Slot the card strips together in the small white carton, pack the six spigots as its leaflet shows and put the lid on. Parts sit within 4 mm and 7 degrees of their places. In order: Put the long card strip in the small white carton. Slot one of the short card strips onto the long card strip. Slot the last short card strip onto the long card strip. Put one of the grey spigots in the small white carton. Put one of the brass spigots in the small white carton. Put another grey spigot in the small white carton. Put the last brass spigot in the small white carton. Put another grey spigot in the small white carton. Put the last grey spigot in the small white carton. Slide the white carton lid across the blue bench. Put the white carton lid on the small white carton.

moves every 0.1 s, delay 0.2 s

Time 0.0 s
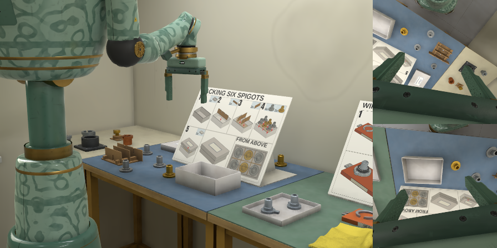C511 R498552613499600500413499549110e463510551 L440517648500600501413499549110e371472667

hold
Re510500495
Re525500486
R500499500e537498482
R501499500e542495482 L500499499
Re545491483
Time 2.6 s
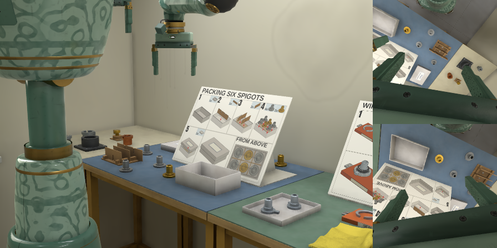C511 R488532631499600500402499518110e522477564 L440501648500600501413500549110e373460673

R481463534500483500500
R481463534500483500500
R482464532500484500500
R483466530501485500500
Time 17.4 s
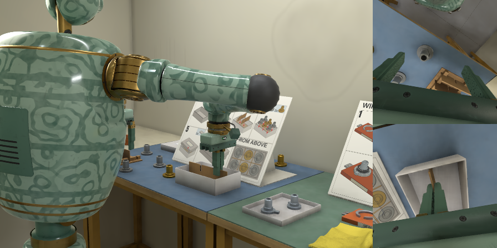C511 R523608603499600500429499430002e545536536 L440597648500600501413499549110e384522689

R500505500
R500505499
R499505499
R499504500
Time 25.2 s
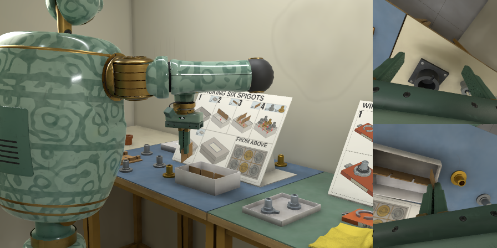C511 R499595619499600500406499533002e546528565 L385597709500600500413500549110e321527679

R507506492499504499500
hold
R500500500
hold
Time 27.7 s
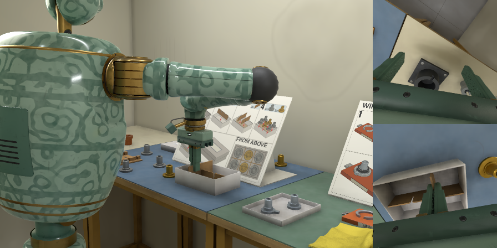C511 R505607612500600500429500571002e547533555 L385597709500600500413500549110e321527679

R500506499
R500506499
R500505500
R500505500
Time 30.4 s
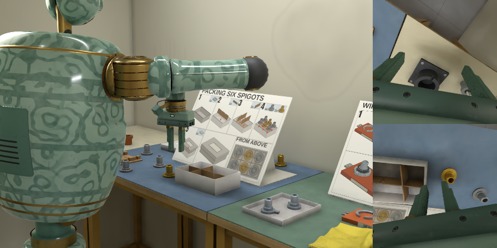C511 R490594625500600500410500544026e543528579 L385597709500600500413500549110e321527679

R469498527501481500500
R469498527501480500500
R469498527501480501500
R469498527501481501500e474508531
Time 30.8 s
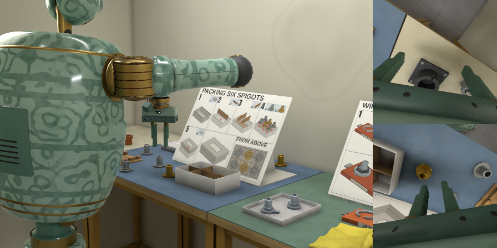C511 R477593636500600499401500517026e534528597 L385597709500600500413500549110e321527679

R469499528501481500500e473509530
R469499527500481500500e471508528
R469498527500481500500
R470498527501481500500
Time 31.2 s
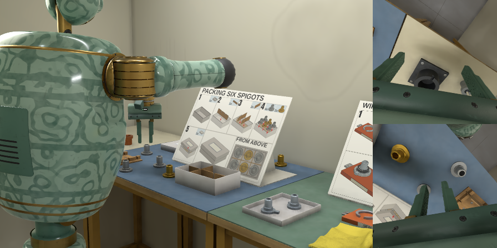C511 R461593649500600499401500484026e523530611 L385597709500600500413500549110e321527679

R470499527501481500500
R470498528501481500500
R470498528501481500500
R471501526501481501500
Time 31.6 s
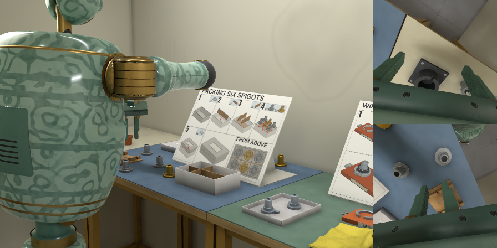C511 R448592660500600499410499457026e509533621 L385597709500600500413500549110e321527679

R478514520501486500500
R487526513501492500500
R495529506501496500500e490526500
R500524502
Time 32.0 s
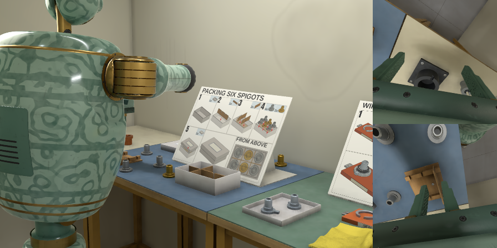C511 R436594671500600499424499435026e494537628 L385597710500600500413500549110e321527679

R501514500
hold
hold
hold
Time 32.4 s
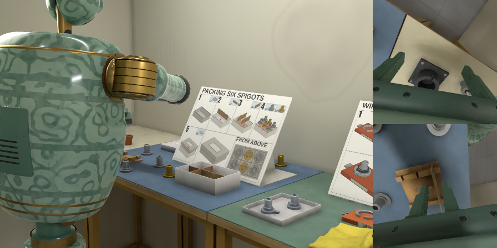C511 R434604672500600499426499432026e491545627 L385597710500600500413500549110e321527679

R500505499
R500511499
R500513499
R500512499
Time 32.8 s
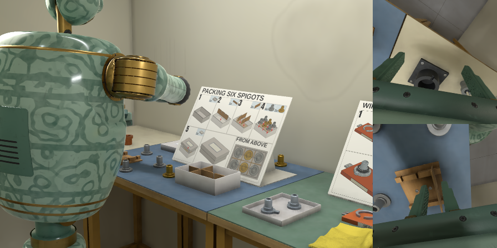C511 R434606672500600499426499432026e491545627 L385597710500600500413500549110e321527679

R499509499
hold
R500501500
R500500500500500500474
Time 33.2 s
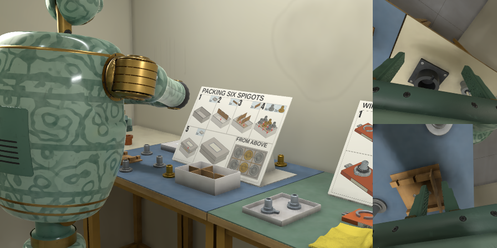C511 R434610672500600499426499433026e490549627 L385597709500600500413500549110e321527679

hold
R500499499
hold
hold
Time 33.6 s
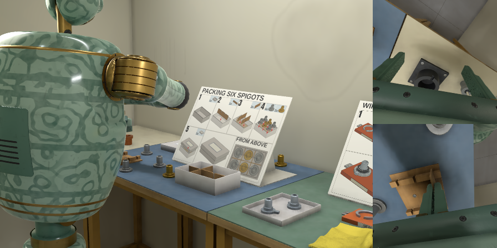C511 R434611672500600499426499432002e490549627 L385597710500600500413500549110e321527679

hold
R500489500
R501476499
R506465494500501500500
R512463488500503500500
R523471479500509500500
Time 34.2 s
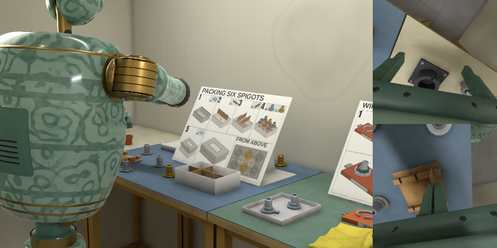C511 R434607672500600500426500433002e491546627 L385597710500600500413500549110e321527679

R532484470499515500500
R538494465499518500500
R540499463499518500500
R540501462499518500500
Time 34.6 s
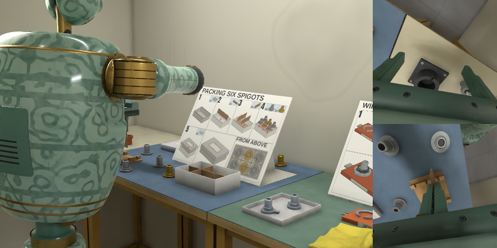C511 R443594664500600501418500442002e504536623 L385597710500600500413500549110e321527679

R541501462499517500500e540497465
R541501462499517500500e538499461
R541502462499518500500
R541502462499518500500
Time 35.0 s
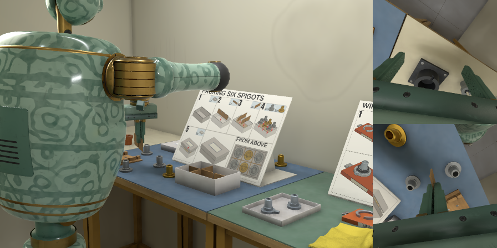C511 R461594649499600501406500465002e523533611 L385597710500600500413500549110e321527679

R540502462499518500500
R541501462499518500500
R541501461499517500500
R541501462499517500500
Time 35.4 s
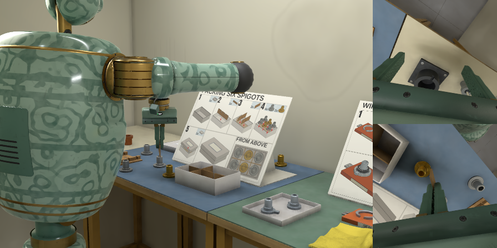C511 R478595634499600501400499491002e538532591 L385597709500600500413500549110e321527679

R541502462499518499500
R541502462499518499500
R541502462499518500500
R539502463499517500500
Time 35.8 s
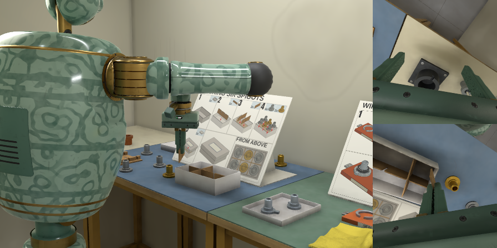C511 R496595618499600501401499516002e546531566 L385597709500600500413500549110e321527679

R535502466499515499500
R525504476499511499500
R516507485499507500500
R508506493
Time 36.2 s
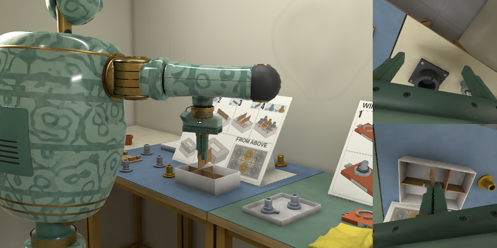C511 R513596604499600500408499540002e546530540 L385597709500600500413500549110e321527679

hold
hold
hold
R500500500
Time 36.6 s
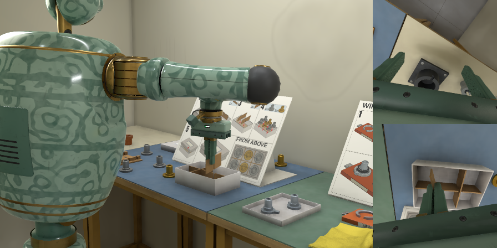C511 R517598600499600499411499545002e545531534 L385597709500600500413500549110e321527679

R501501501
R501502501
R500504501
R499505500500501500500
R499505500500502500500
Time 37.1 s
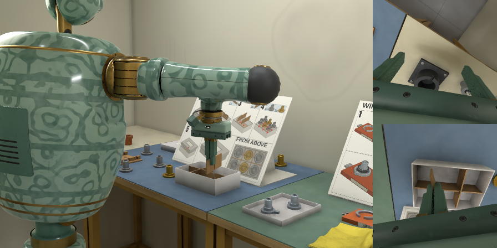C511 R517598600499600499411499545002e545531534 L385597709500600500413500549110e321527679

R499505500501505500500
R499505501501509500500
R498504501500513500500
R497504502500514500500
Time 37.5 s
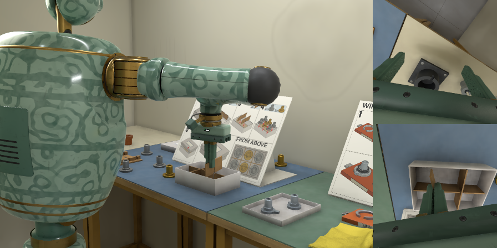C511 R517601601499600500413499550002e545532535 L385597709500600500413500549110e321527679

R497504502500514500500
R498505501500512500500
R499505500500509500500
R499504500
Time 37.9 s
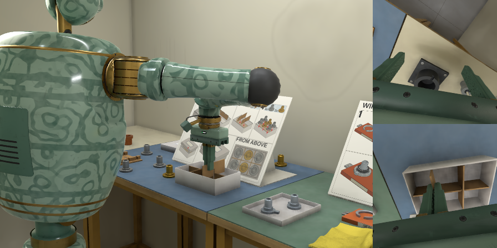C511 R516603602499600500425500566002e545532537 L385597709500600500413500549110e321527679

R500504500
R500505500
R500505500
R500505500
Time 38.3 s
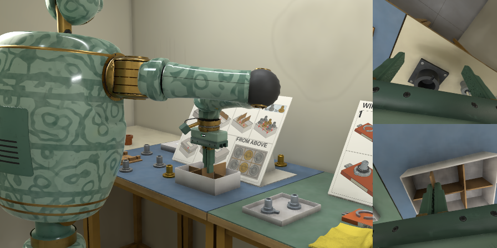C511 R516605602499600500429500571002e545533537 L385597709500600500413500549110e321527679

R499506499
R499506499
R500505500
R500505500
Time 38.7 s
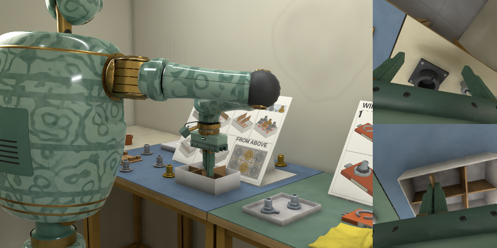C511 R516608602499600500429500570002e545534538 L385597709500600500413500549110e321527679

R500505500
R500505500
R500504500
hold
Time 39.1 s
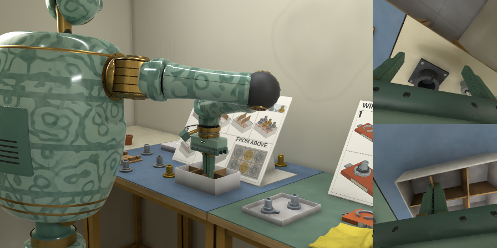C511 R516610602499600500429500570002e545535539 L385597709500600500413500549110e321527679

R500500499
hold
hold
R500500500500500500524
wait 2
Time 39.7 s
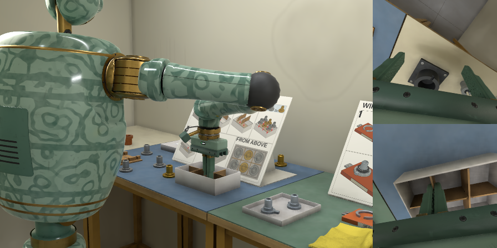C511 R516611602499600500429499570002e545535539 L385597709500600500413500549110e321527679

hold
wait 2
R500489499
R499478500
R495467502
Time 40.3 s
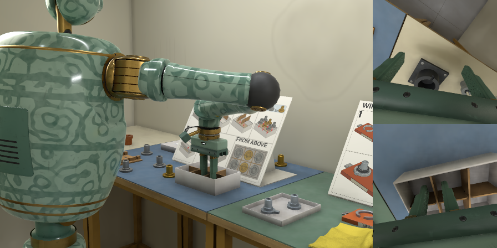C511 R516611602499600500429499571026e545535539 L385597709500600500413500549110e321527679

R490462506500501499503
R478472516
R464486525500500500500
R458495530e505496560
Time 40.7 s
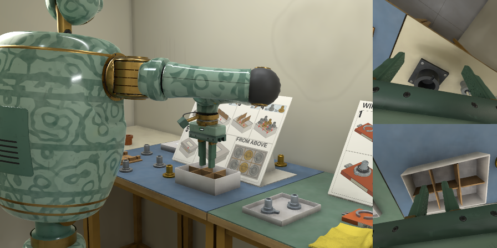C511 R514598603500600500430500571029e545532538 L385597709500600500413500549110e321527679

R457498531500500501504
R456499530
R456500530
R457500530
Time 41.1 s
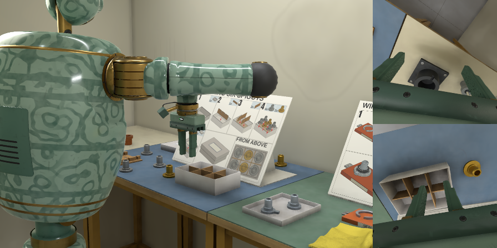C511 R497595614500600500430500571033e547530562 L385597710500600500413500549110e321527679

R457499531501500500504
R456499530
R456499530
R457499531e468502546
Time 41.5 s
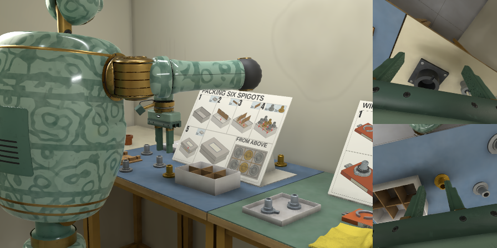C511 R479595627500600499430501571037e539529588 L385597710500600500413500549110e321527679

R457500531500500501505
R457500530
R459502529
R469515521
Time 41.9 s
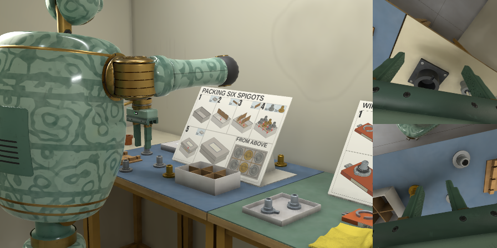C511 R460595639501600499430501571042e525528609 L385597709500600500413500549110e321527679

R482528512
R493530506e493527503
R498523502
R500513500
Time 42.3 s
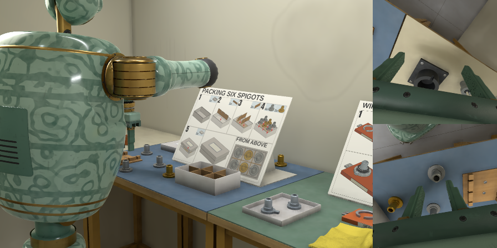C511 R447599647501600499430501571042e512532619 L385598710500600500413500549110e321527679

hold
hold
hold
R501504499
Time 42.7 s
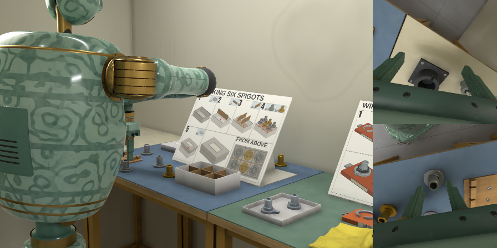C511 R446607648500600499430500571042e511538619 L385597709500600500413500549110e321527679

R501508498
R500511498
R500510499
R500507499
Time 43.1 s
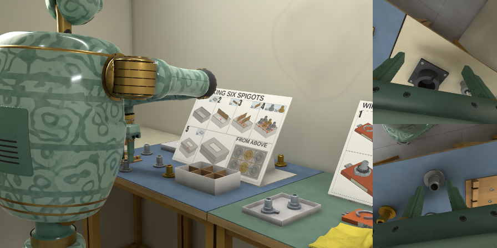C511 R446609648500600500430500571042e511539619 L385597709500600500413500549110e321527679

hold
R500501499
R500500500500499500470
hold
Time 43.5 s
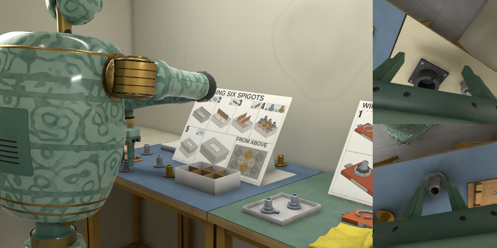C511 R446612648500600500430500571042e511541619 L385597709500600500413500549110e321527679

R500500500500500500500
hold
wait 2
R500489499
R501476498
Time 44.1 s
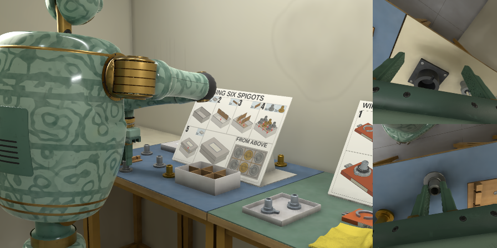C511 R446612648500600500429500571021e511542619 L385597709500600500413500549110e321527679

R505464496
R512460491e515472492
R526468483500500500500e526479481
R538482476e535487470
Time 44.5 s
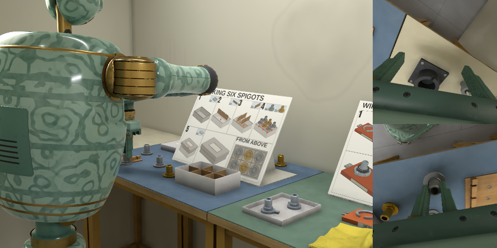C511 R447603647500600500429500571021e513535618 L385597710500600500413500549110e321527679

R545493472e537495462
R546499470e537500456
R546501469e534502452
R547502469
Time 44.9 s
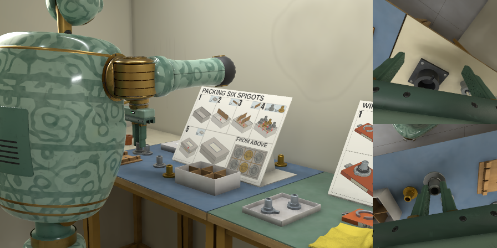C511 R462594639499600501429499571021e527529607 L385597710500600500413500549110e321527679

R548503470
R547503470
R544502471
R540502473
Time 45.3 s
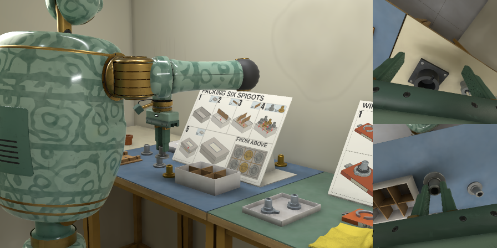C511 R479595628499600501429499571021e541530585 L385597710500600500413500549110e321527679

R530505480
R518508488
R509506494
hold
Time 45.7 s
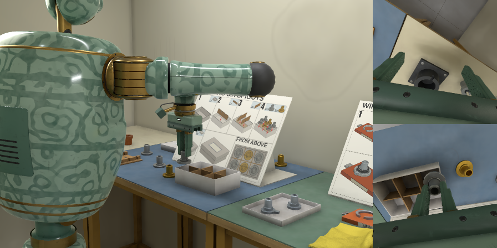C511 R498596617499600500429499571021e547531563 L385597709500600500413500549110e321527679

hold
hold
R499501501
R498504502
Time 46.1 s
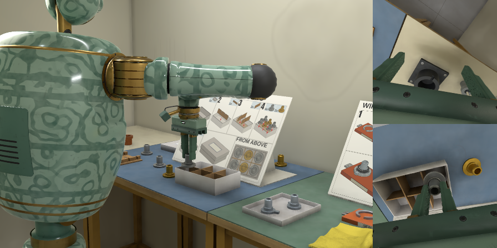C511 R501598615499600500429500571021e547532560 L385597709500600500413500549110e321527679

R498514502
R499523500
R500525500
R500522499
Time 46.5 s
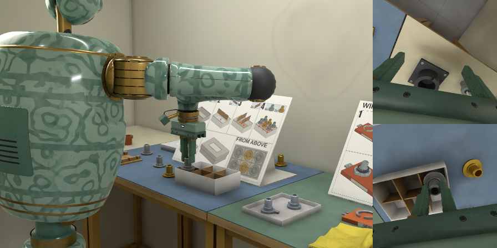C511 R500601616500600500429500571021e547533562 L385597709500600500413500549110e321527679

R500516499
R500509500
R500504500
hold
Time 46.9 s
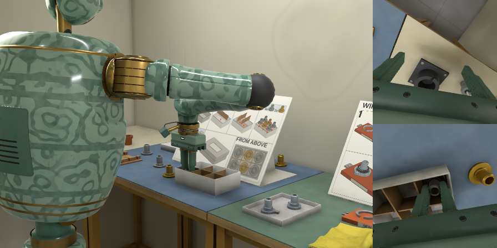C511 R500611616499600500429500571021e546538562 L385597709500600500413500549110e321527679

hold
R500500500500500500510
R500500500500500500509
hold
R500499499
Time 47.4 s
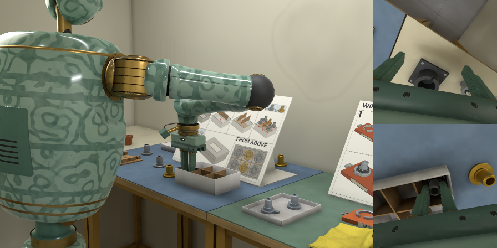C511 R500611616500600500429500571026e546539562 L385597709500600500413500549110e321527679

hold
hold
hold
hold
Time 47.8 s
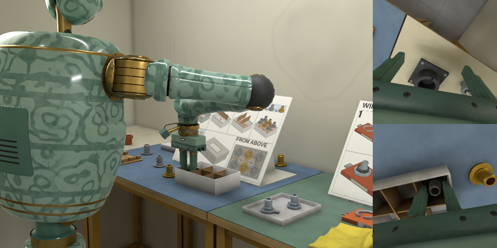C511 R500611616500600500429500571030e546539562 L385597709500600500413500549110e321527679

R499491500
R499481500
R500471503500499499500
R500467508500497499500
R499472515500492500500
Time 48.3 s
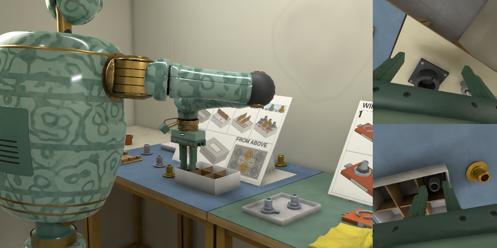C511 R500607616499600500429500571030e546537562 L385597709500600500413500549110e321527679

R500481520499487500500
R500489521499486500500
R500493521500487500500
R500501514500491500500
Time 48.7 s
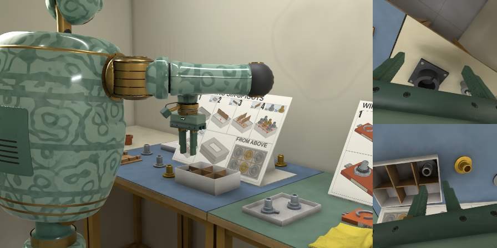C511 R500595623500600500420500560030e546531567 L385597709500600500413500549110e321527679

R500506507500495500500
R500506503
hold
hold
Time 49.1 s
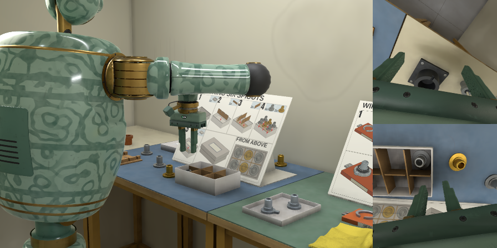C511 R500596628500600499414500550030e545531572 L385597709500600500413500549110e321527679

hold
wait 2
B499497502
B496491506
B493484511
